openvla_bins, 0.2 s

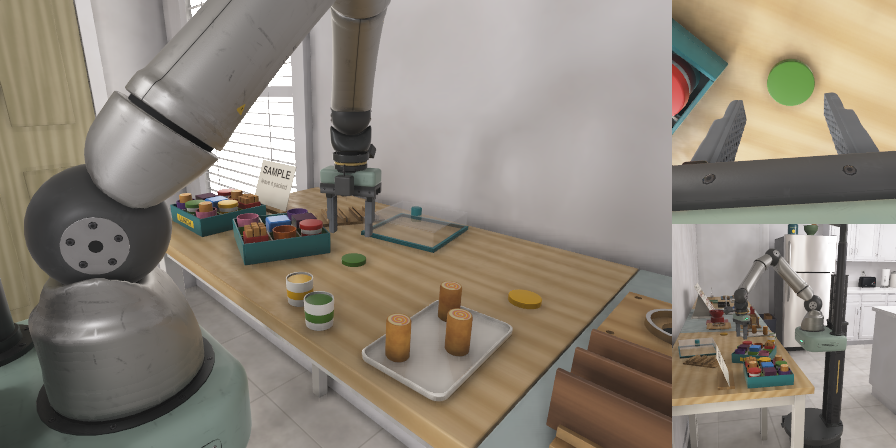R 30 8 822, 1 95 31, 92 11 -37, 64. Base. Camera 339, -1 -95 -31

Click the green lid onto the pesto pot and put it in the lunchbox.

132 137 128 128 128 128 149 128 128 128
